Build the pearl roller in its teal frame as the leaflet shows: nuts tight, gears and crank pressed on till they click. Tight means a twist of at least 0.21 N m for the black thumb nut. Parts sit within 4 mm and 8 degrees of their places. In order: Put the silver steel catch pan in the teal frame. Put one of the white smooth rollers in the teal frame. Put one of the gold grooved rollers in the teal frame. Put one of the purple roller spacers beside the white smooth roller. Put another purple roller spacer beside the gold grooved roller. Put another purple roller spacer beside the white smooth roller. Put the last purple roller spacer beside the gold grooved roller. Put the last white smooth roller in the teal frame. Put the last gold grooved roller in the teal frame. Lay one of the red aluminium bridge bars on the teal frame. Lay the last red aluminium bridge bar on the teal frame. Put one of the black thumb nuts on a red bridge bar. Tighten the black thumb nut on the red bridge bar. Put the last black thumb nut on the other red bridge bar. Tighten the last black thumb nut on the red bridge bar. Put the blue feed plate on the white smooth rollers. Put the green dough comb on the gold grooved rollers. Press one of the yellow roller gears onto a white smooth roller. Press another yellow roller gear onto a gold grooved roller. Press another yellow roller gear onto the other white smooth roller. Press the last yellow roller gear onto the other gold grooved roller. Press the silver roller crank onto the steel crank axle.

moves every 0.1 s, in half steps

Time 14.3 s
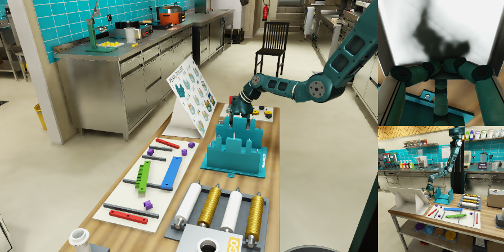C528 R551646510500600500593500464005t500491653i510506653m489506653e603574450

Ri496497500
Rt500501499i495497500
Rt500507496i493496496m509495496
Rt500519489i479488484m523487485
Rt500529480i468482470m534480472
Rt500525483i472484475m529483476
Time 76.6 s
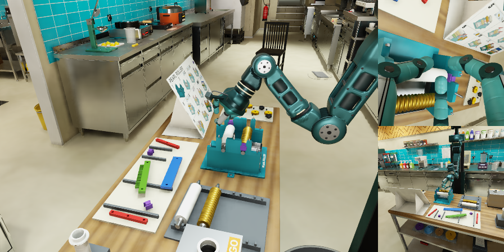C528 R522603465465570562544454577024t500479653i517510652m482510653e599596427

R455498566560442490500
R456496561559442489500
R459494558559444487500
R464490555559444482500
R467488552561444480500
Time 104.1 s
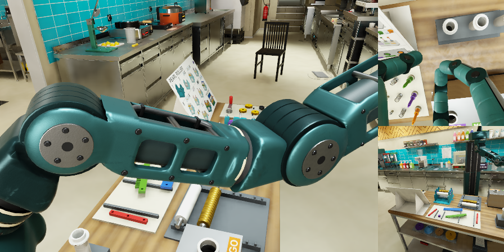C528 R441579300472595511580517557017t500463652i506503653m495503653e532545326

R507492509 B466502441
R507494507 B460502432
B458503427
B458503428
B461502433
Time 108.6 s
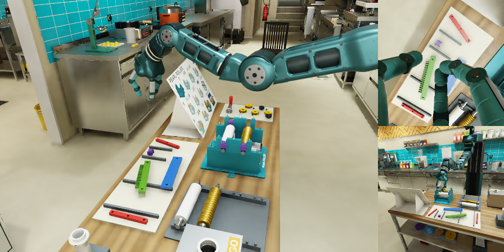C528 R462585468489596527596517480017t500463652i506503653m495503653e542551420

R500552500e500548500
R500550500e501548498
R500544500e500544500
R500542500e500544500
R500542500e500544500
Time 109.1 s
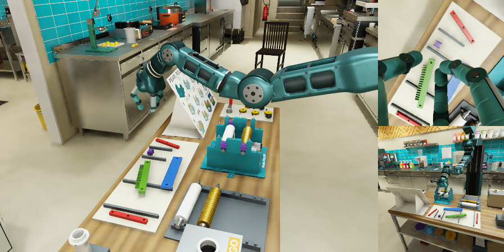C528 R462598468489596527596517480017t500463652i506503653m495503653e542563420

R500544500e500546500
R500546500e500546500
R500546500e500546500
R500546500e500546500
R500544500e500546500
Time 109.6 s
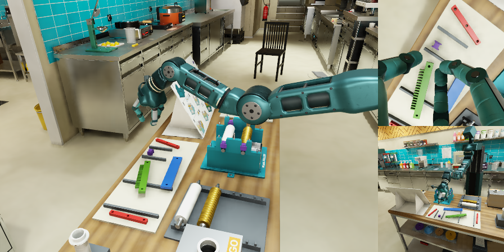C528 R462610468489596527596517480017t500463652i506503653m495503653e542575420

R500546500e500546500
R500544500e500546500
R500546500e500546500
R500546500e500546500
R500546500e500546500
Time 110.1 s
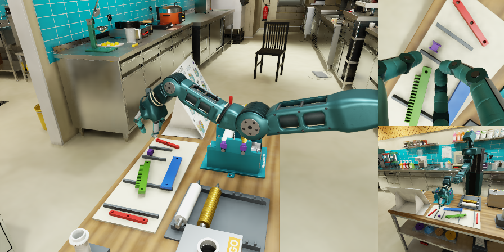C528 R462622468489596527596517480017t500463652i506503653m495503653e542587420

R500546500e500546500
R500544500e500546500
R500536500e500542500
R500524500e499532502
R502512501
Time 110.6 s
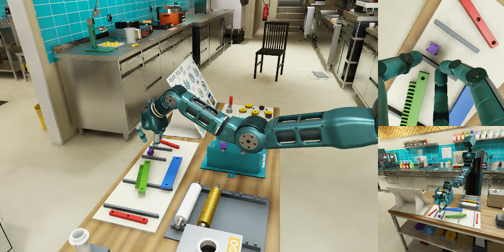C528 R462631468489596527596517480017t500463652i506503653m495503653e542598420

hold
hold
hold
hold
R496520505501498498500
R494540511
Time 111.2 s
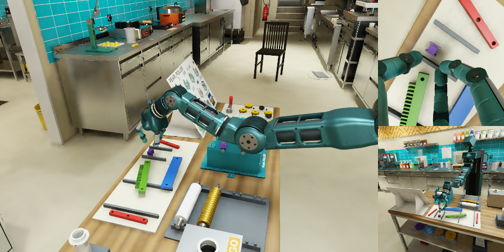C528 R462632469489596527596517480017t500463652i506503653m495503653e542598420

R494552513
R493552515
R494542513
R497528510
R499516504
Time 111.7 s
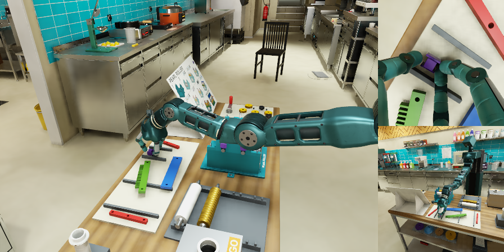C528 R461644472489596527597516481017t500463652i506503653m495503653e542596421

R500506500
hold
hold
Rt500502500i498499499m501500500
Rt500504500i499499499
Rt500504500
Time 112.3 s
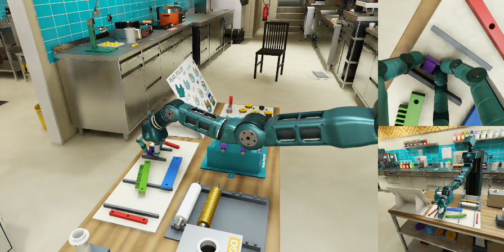C528 R461644472489596527597517481017t500464652i507504654m495503653e542596421

Rt500504500m500500499
Rt500504500
Rt500504500
Rt500504501
Rt500500501i498499498
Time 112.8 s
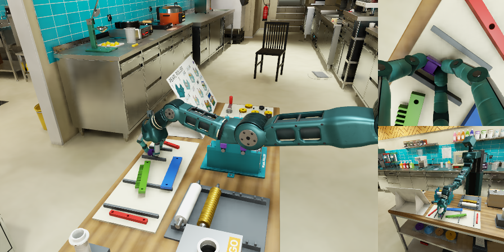C528 R461644472489596527597517481014t500470653i508504654m495503653e542596421

Rt500505498i491495494m507496495
Rt500511495i484490489m514492490
Rt500515493i479488485m519489486
Rt500513495m518490487
Ri479488486
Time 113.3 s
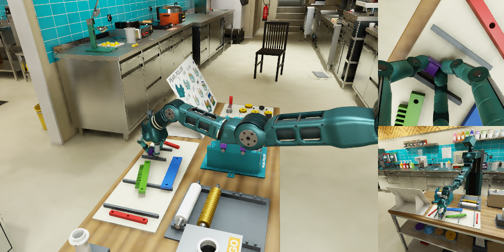C528 R461645472489596527597517481009t500474651i507504653m496502651e542596421

hold
hold
R500500500
R500492500e500492500
R499478502t500509497i481489488m515491490e500478500
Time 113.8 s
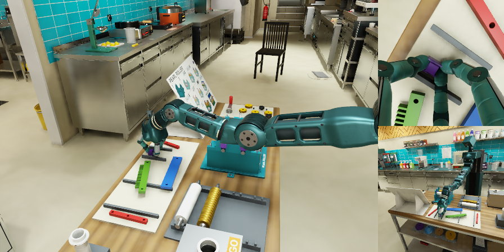C528 R461644472489596527597516481009t500474651i507504653m496502651e542596421

R499462502t500507498i484491491m512493493e500466500
R500452500i484491490m512493492e500462500
R500452500m513492492e500462500
R500460500e500464500
R500464500t500508497e500464500
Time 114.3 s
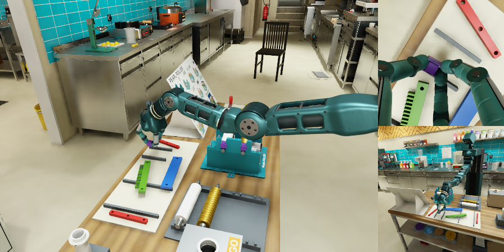C528 R461633472489596528597517481010t500473651i507504653m496502652e542587421

R500464500i483490489e500464500
R500464500e500464500
R500464500e502464501
R500464500m514492491e502464501
R500466500e503466500
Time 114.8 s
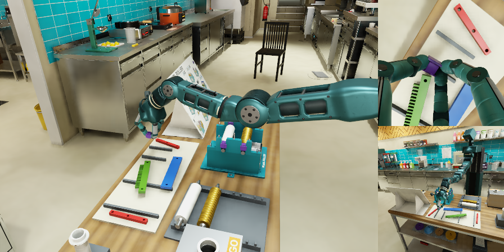C528 R461624472489596528597517481010t500473651i507504653m496502652e542577421

R500466500e503466500
R500466500e500464500
R500464500e500464500
R500464500e502466501
R500466500e503468500
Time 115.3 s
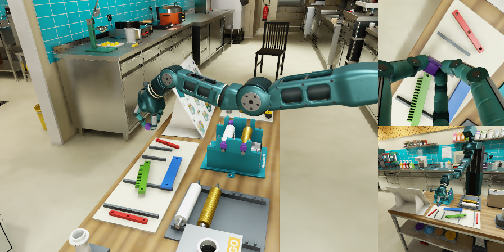C528 R461615472489596528597517481010t500473651i507504653m496502652e542568421

R500466500e502466501
R500468500e503466500
R500466500e502466501
R501468498e503468500
R500464500e503464500
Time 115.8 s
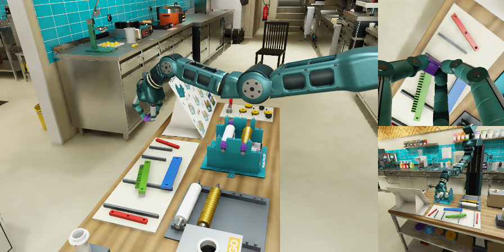C528 R461606472489596528597517481010t500473651i507504653m496502652e542559421

R500464500e500462500
R500470500e502464501
R500482500e503472500
Re503484500
hold
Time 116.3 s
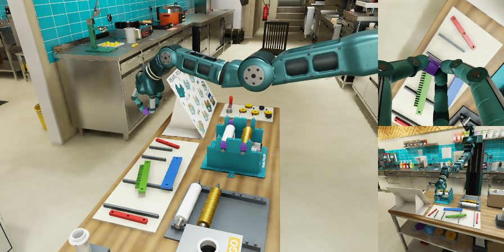C528 R461600472489596528597517481010t500473651i507504653m496502652e542551421

hold
hold
hold
R515514504498492499500
R531532507500486497500
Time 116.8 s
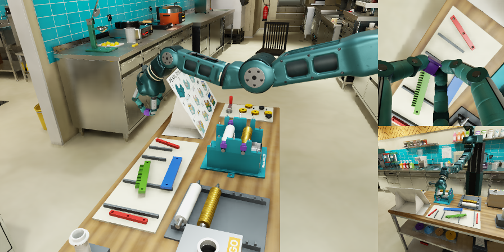C528 R463602473489596527597516484010t500473651i507504653m496502652e543553422

R548552510499482494500t500509497i482490489m515492490
R560560512498478493500t500508497i483490489m514492491
R572568512498472493500
R581574511498468493500
R585578509499468494500t500509497i482490489m515492490
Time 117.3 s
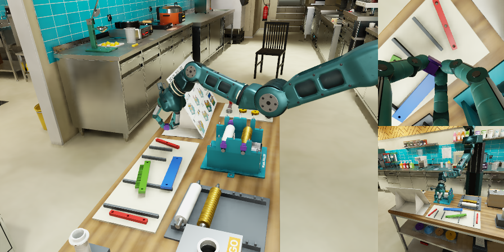C528 R480619475488597523599510507010t500473651i507504654m496502652e555571424

R583576508499470494500t500511496i480489487m516490488
R573572505499472494500t500509497i482490489m515492490
R562564503500474497500t500508497i483490489m514492491
R543554501501480498500
R527544498501486498500
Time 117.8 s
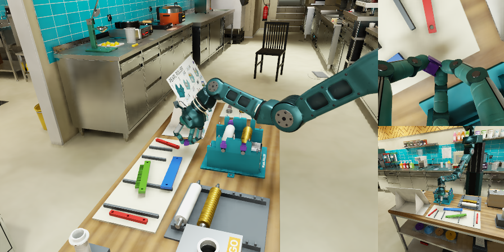C528 R496636476486597521595508529010t500473651i507504654m496502652e569584424

R514524498
R506510499498496499500
R500500500
R499500502500500500500
hold
R500498500
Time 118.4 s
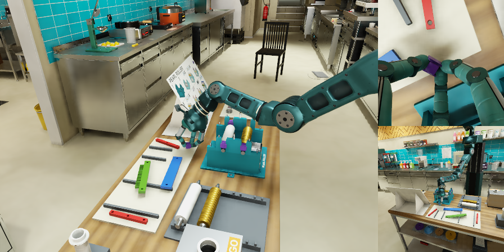C528 R497638476485597521595507532010t500473651i507504654m496502652e570584424

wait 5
R498500499
hold
hold
hold
hold
R500502500
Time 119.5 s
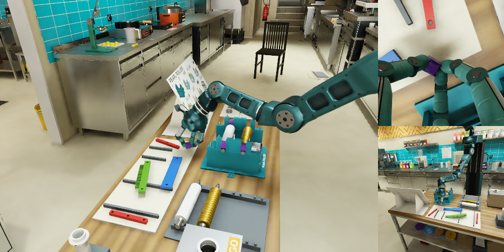C528 R497638476486597521595507532010t500473651i507504654m496502652e570584424

R500506500
R500508500
R500510500
R500512500
R498512499
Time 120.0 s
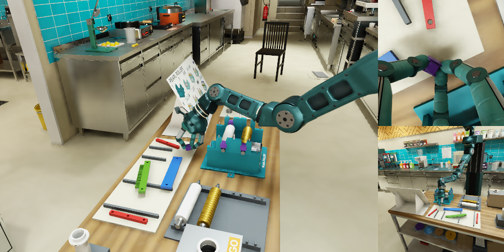C528 R497641476486597521595507532010t500473651i507504654m496502652e569584424

R498512499
R500512500
R500512500
R500510500
R500510500
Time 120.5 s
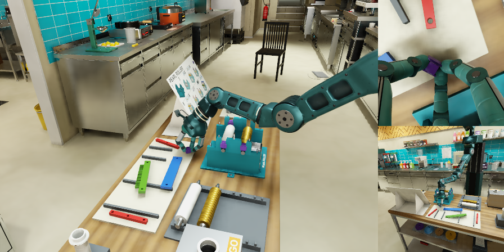C528 R497644476486597521595507532010t500473651i507504654m496502652e569584424

R500508500
hold
hold
hold
Rt500505498i491495493m505497495
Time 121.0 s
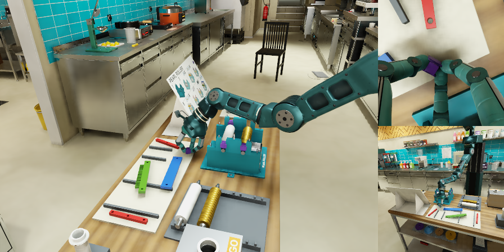C528 R497644476485597521595508532010t500473651i507504654m496502652e569584424

Rt500501500i507504498m490506499
Rt500497501i518510499m479512500
Rt500497501i519511500m479512501
Rt500496501i516510500m482510501
Rt500498500i508504500
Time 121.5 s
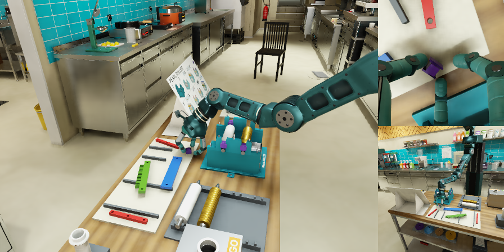C528 R497645476486597521595507532041t500470652i525515652m476514651e569584424

Ri502501500m492505502
R500496500m499501501
R500476500
R500456500m502499500
R500464500
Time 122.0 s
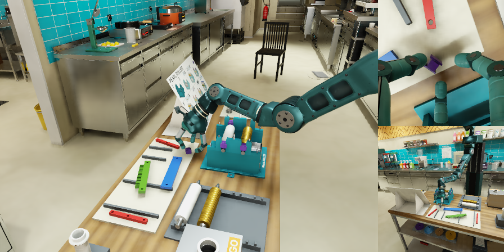C528 R497639476485597521595508532045t500469652i526515652m473516653e570584424

R500486500
hold
hold
hold
R499494507511490499500t500502500i498499500m503498500
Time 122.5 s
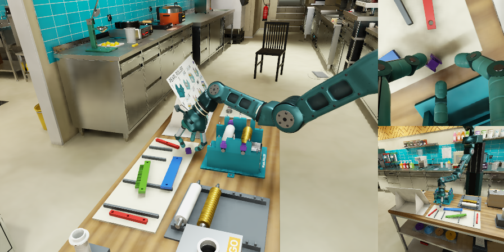C528 R497638476485597521594507532044t500469652i526515652m473515653e569584424

R499488514525478497500t500507500i493496500m507496500
R495484522539464496500t500501500i498499499m502499499
R491484531549456493500t500506498i492495497m508495497
R486480537556450491500t500503500i497499500m503498500
R480474541560446492500
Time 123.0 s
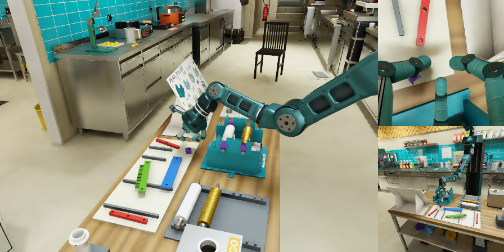C528 R494633484477582552576482562029t500476651i519511651m481511651e570586421

R479470539563444492500i499499502m501499502
R477468535562444490500t500503501
R476466527561444488500t500505498i493496497m507496497
R477464520562442486500t500501500i499499500m501499500
R476464511561442485500t500501500
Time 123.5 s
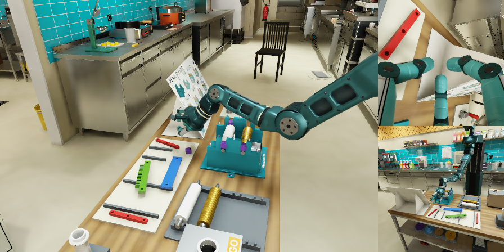C528 R487624492451550571536438569021t500480651i516509651m484509652e571588420

R477464507559442483500
R477466500559442481500
R479472494559442478500
R479478488557440477500
R481482485556440475500
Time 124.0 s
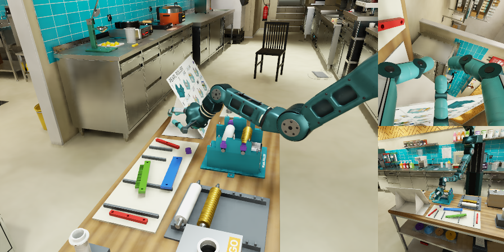C528 R481616491422528556491406534023t500480652i517510652m483510653e572589419

R485486480554440474500
R489490476554442471500
R494496472552442470500
R495502471552440470500
R501508473552440467500
